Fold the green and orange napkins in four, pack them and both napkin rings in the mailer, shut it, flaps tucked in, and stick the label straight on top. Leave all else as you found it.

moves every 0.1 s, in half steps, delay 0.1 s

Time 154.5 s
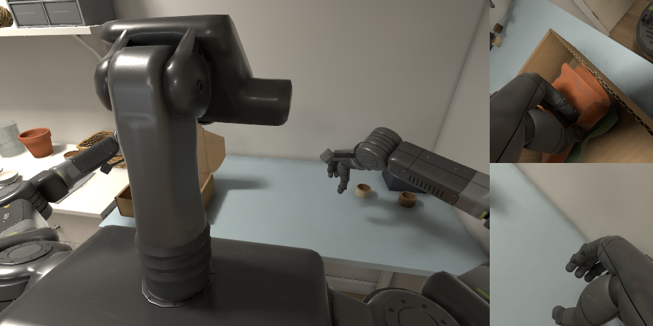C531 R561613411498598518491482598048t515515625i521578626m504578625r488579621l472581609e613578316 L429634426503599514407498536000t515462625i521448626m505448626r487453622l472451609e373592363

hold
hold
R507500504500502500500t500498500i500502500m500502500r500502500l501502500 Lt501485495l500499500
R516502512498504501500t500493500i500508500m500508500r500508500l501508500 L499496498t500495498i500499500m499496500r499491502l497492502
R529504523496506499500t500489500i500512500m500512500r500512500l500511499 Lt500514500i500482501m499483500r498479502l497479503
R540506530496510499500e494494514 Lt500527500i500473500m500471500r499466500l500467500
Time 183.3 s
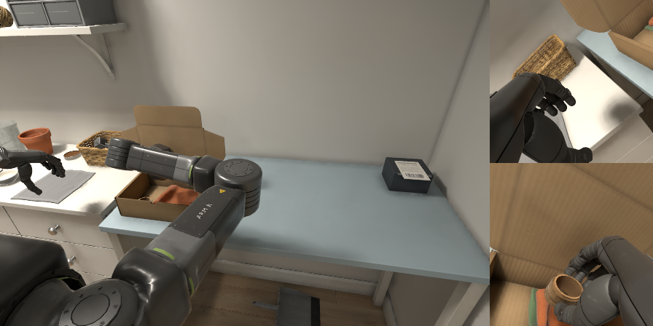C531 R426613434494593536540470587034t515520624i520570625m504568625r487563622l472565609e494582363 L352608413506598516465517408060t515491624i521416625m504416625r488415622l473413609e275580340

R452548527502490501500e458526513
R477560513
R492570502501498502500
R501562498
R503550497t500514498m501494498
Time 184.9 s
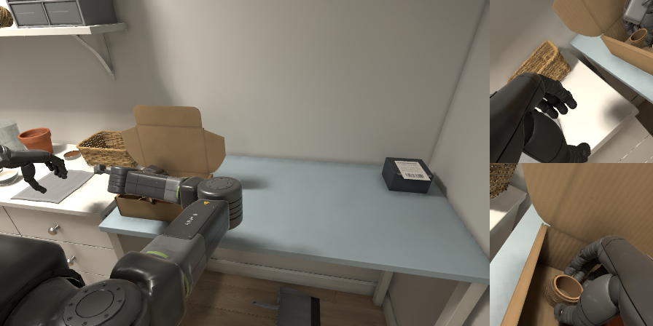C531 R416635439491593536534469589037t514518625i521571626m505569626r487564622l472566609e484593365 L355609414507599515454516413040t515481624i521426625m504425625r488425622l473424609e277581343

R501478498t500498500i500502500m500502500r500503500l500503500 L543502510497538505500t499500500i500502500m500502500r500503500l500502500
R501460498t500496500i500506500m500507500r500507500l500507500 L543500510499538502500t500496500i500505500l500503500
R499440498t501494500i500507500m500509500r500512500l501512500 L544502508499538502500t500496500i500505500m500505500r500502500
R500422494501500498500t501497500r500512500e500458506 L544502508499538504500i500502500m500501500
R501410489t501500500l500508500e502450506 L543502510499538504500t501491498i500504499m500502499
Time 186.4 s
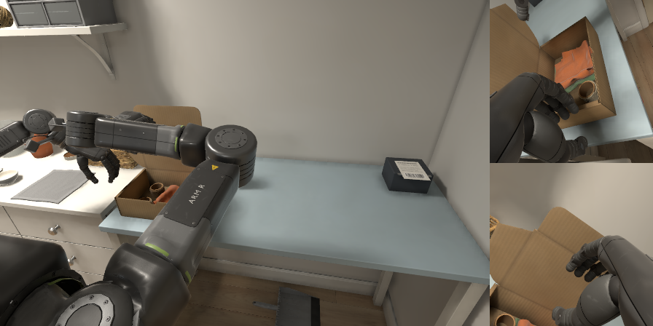C531 R422578425506585552517448584050t515514625i521579626m505579626r487579622l472582609e492560361 L389613422503600502400503497032t515477624i521430625m504430625r488429622l473427609e308588378

R533420561511494486500e507466488 L542502506497536505500
R529428556511494488500 L537502506497532503500
R523442543510494491500 L531500505499526502500
R517460528507496496500 L520500503501516502500
R510480512504498499500 L510498499501508502500
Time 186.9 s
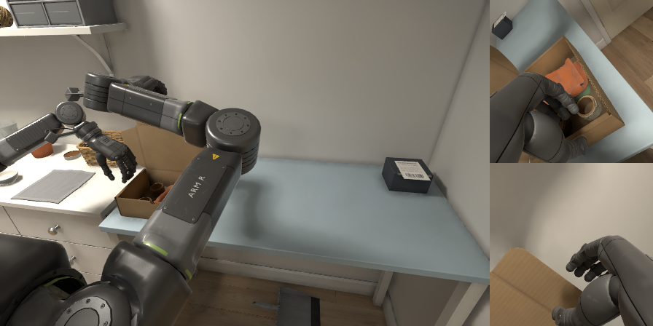C531 R429561439512580559507440580050t515514625i521579626m505579626r487579622l472582609e493554359 L397613425501600499403501524032t515477624i521430625m504430625r488429622l473427609e320587384

hold
R499498498502500499500 L501498498
hold
R501498498
Rt500503500i500497500m499497500r500497500l500498500 Lr500501500l500501500
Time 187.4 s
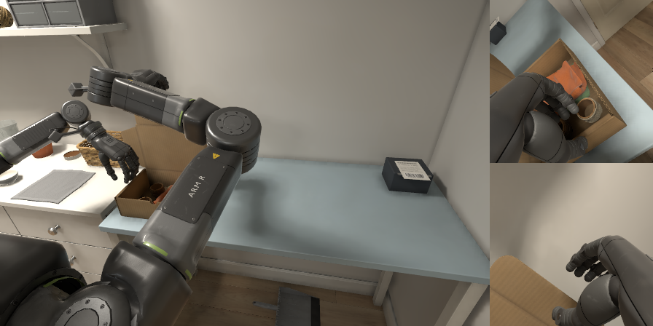C531 R430558442512579561506439579050t515514625i521579626m505579626r487579622l472582609e493554359 L398614425500600500404500528032t515477624i521430625m504430625r488429622l473427609e323587385

R501502498t500505500i500495500m499495500r500495500l500492500 L501502498t500495499i500502500m500501500
R502506501t500505500i500494500m500495500r500495500l500490500 L502510499t500499500i500501500l500501500
R506514507t500505500i500494500m500495500r500494500l500496500 L502522499502500499500t500495500i500502500
R509520510t500505500i500495500m500495500r500495500l500497500 L504530499t500501500i500499500
R508526514t500505500m500495500 L503534497t500501500
R507526517t500503499i500497499m500499499 L501532498i500499500
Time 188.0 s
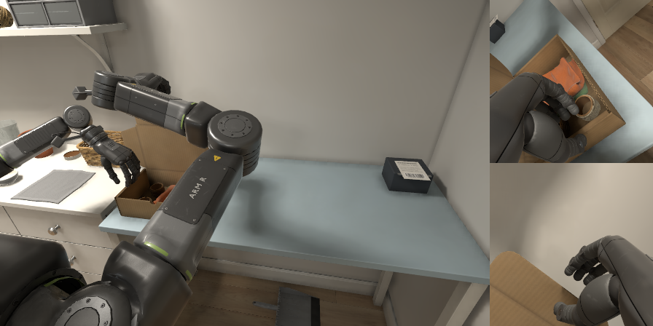C531 R431562443512579560506439579034t515521625i521571626m504572626r487571622l472573609e494557360 L399619425500600500404500528028t515474624i521431625m504431625r488430622l472428609e322591384

R506526519t501508498i500495499m500498499 L501532498
R506524519t500501500i501500500m500499500 L501528498
R504518513i500501500 L501520498e495506497
R502516508e499506502 L499514498
hold
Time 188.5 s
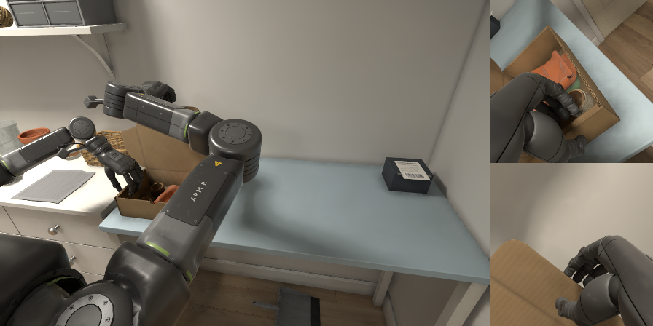C531 R432568448512579560506439579028t515525624i521569625m504569625r487570622l472572609e493560361 L399626425500600500404500528029t515475624i521430625m504431625r488430622l472428609e321593384

R502498499
hold
L501498498
Rt500503500i500499501m500497500r500497500l500497500 Lt500499500i500502500m500502500r500504500l500503500
Rt500506500i500496501m500495500r500494500l500495500 Lt500496500i500504500m500504500r500506500l500505500
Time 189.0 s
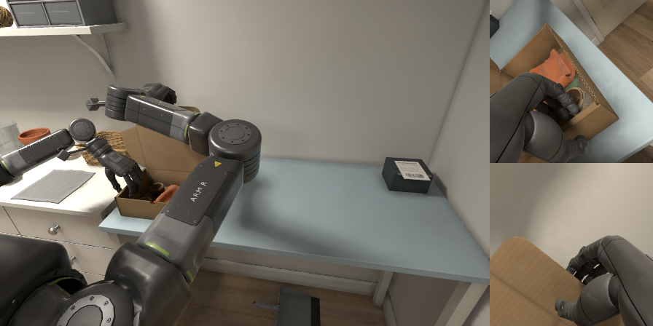C531 R432569449512579561506439579029t515524625i521569625m504569625r487570622l472572609e493560361 L399627425500600500404500528029t515475624i521431625m504431625r488430622l472428609e321593384

Ri500496500m500495500l500495500 Li500504500m500504500r500506500l500505500
Rt500505500i500493500m500495500r500494500l501494500 Li500505500m500504500r500506500l500505500
Rt500505500i500493500m500495500r500494500l501494500 Lt500497500i500505500m500504500r500506500l500505500
Rt500505500m500495500r500494500l500494500 Lt500497500i500505500m500504500r500506500l500505500
Rt500505500i500493500m500495500r500494500l500494500 Lt500497500i500505500m500505500r500506500l500505500
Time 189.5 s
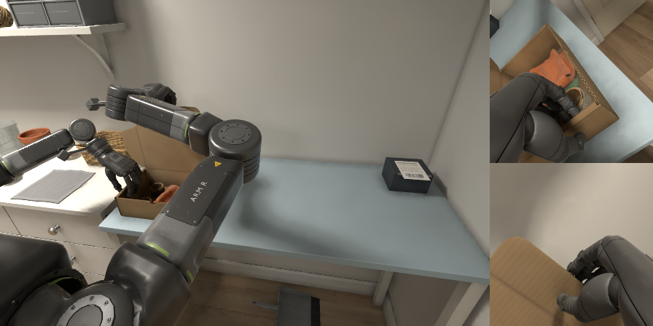C531 R432569449512579561506439579014t515532625i521561626m504561625r487561622l473563609e493560361 L399627425500600500404500528018t515471624i521437625m504437625r488440622l472436609e321593384

Rt500505500i500493500m500495500r500494500l500494500 Lt500497500i500505500m500505500r500506500l500505500
Rt500505500i500493500m500495500r500494500l500499500 Lt500496500i500505500m500505500r500506500l500505500
Rt500500499i500498499m500495500r500494499 Li500505500m500505500r500505499l500505500
Rm500495500 Lt500496500i500505500m500505500l500505500
R501500498t500510497i500491497m500499499r500496499l500499500 Lt500501500i500501500m500505500r500501499l500504500
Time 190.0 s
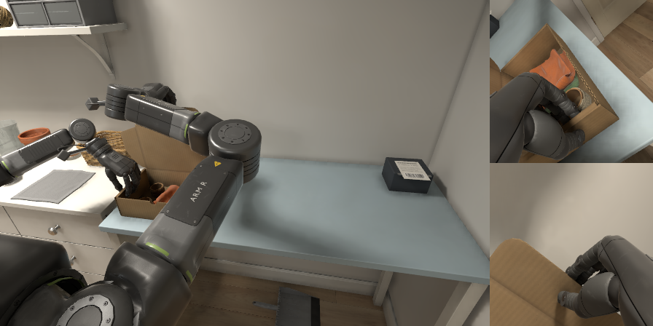C531 R432569449512579561506439579006t515534625i521557627m504554626r487553622l472559610e493560361 L399627425500600500404500528008t515467624i521444626m504444625r487447622l472444609e321593384

Rt501517495i500490497m500499498r500498499 L501498498500498500500t500498500i500502499m501500500l501504500
Rt501521493i499488496m500498497r501498499 Lt501491498i499505498m500501499r500501499
Rm500498498r501497499l500498499 Lt501484495i499508497m500502498
L499498498t502481494i499510497m500504498r500502499l500501500
hold
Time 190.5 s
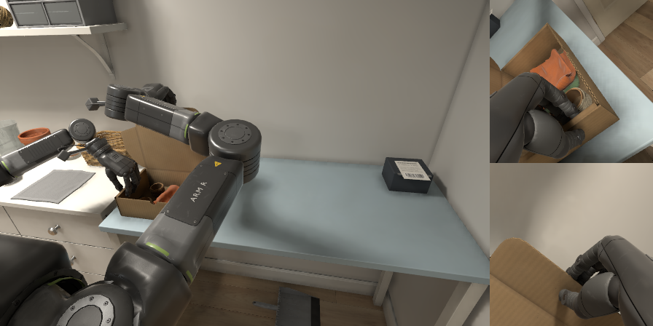C531 R432569449512579560506439579001t515537624i520554626m504553624r487552622l472558609e493560361 L399627425500600500404500527005t515465624i521445626m504446625r487447621l473448609e321594384

R500498494 Li499511496m501505498l500502500
R500500487506500500500
R498502480510500499500 Lm500505498
R498504473512500498500 L501498498
R497506470511502497500
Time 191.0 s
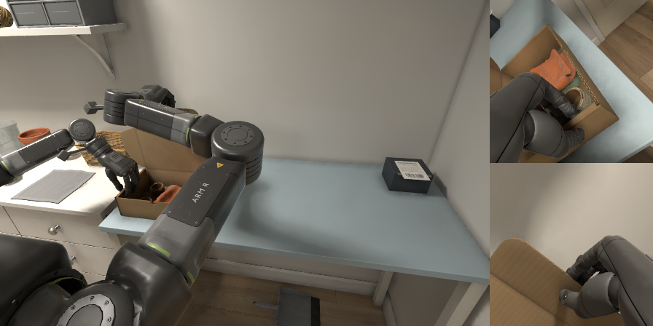C531 R431570445512576564506435576001t515537624i520553625m504553624r487552622l472557609e495561360 L399627425500600500404500527005t515465624i520446626m504446625r487447621l472449610e321593384

R497510468514502498500
R497512468516500497500t502518494i500491497r501496498l501500500 L501498498
R497516470516500497500e510510497
R496522472518500497500
R496526474522502496500
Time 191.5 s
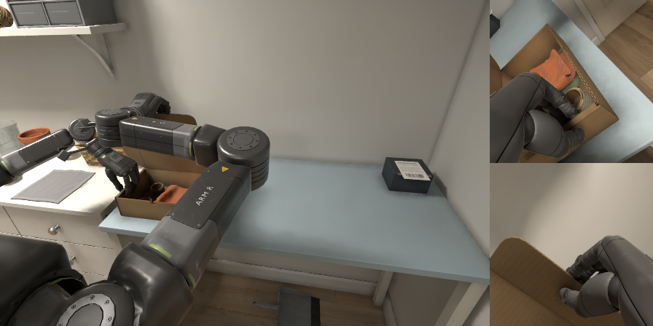C531 R430571438514567573504426567000t515539624i521554626m504553624r488552622l473558609e497563360 L399627425500600500404500527005t515466624i520446626m504446625r487447621l472449610e321593384

R497532476522502496500t501515494i499489496m501496499l500499500
R498536480520500496500
R499540484520500496500
R498544486519500494500 L501498498
R499548490517500495500t501510496i499487495m500494497r501493497e495530506
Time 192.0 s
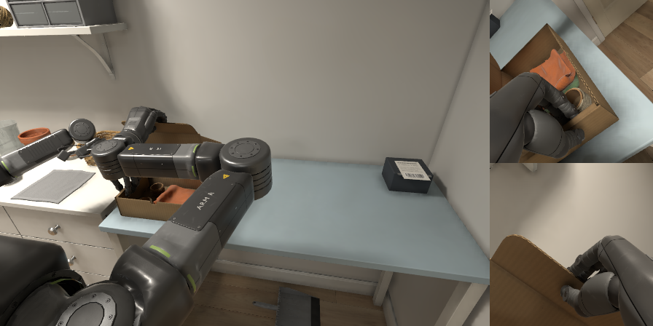C531 R429576433516550585501414551000t515543623i521555626m504555625r488554622l473558609e499569360 L399627425500600500404500527005t515466624i520446626m504446625r487447621l472449610e321593384

R500548492516500497500e495528506
R500544494516502497500 Lt501482493i500510496l502501499
R501538496514502498500
R499532498510500497500t501514495i498488496r500497498
R500526500504500499500
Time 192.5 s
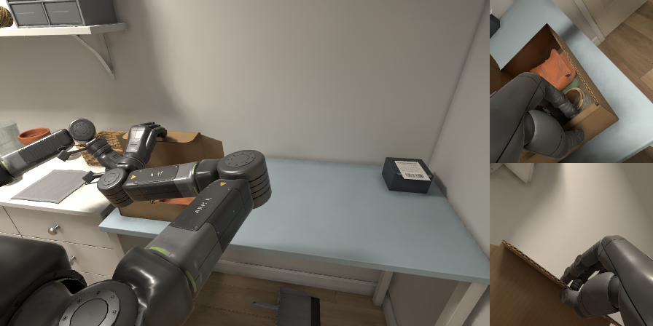C531 R429584431518535592499407536001t516539624i522555626m504554625r488551621l473557609e497576361 L399627425500600500404500527005t515466624i521446626m504446625r487447621l473449609e321594384

R500522500499500498500 Lr501501500l500500499
hold
hold
Lt502482494l500499501
R502498499500500500500
